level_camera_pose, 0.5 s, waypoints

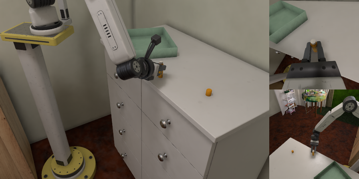R 84 392 699, 57 38 73, 79 0 -61, 16. Camera 441, -1 57 82, 100 2 0
R521598425557538573579500439016

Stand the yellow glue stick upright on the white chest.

R521599425557538573579500439000
